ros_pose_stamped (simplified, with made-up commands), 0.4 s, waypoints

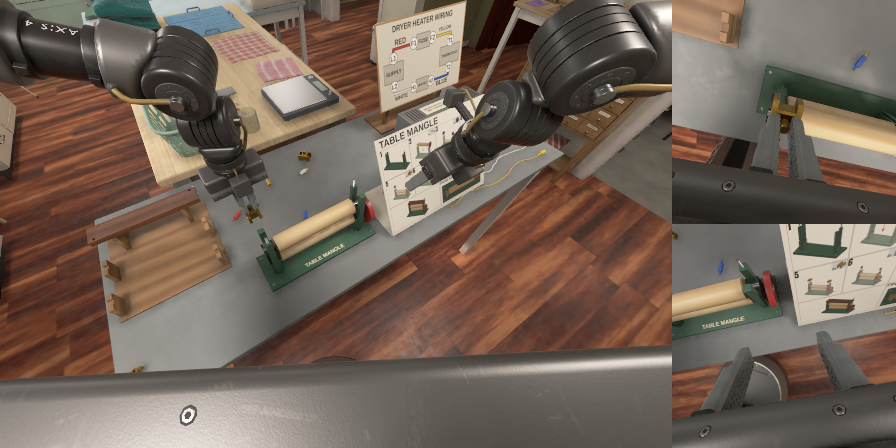R 484 -203 308, 37 21 -91, 50 -87 0, 64. L 480 173 242, 1 0 -100, 53 -85 0, 10. Base. Camera 121 -3 692, 56 -3 -83, -5 -100 0
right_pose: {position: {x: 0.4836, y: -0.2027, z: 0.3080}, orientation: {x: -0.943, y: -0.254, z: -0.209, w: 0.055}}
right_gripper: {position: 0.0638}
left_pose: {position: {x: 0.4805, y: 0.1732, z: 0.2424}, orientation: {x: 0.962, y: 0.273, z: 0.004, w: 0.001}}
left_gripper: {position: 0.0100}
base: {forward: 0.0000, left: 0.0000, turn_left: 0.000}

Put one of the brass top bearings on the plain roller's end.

right_pose: {position: {x: 0.4840, y: -0.2029, z: 0.3078}, orientation: {x: -0.943, y: -0.254, z: -0.209, w: 0.055}}
left_pose: {position: {x: 0.4412, y: 0.1519, z: 0.2466}, orientation: {x: 0.966, y: 0.258, z: -0.002, w: -0.002}}
left_gripper: {position: 0.0000}
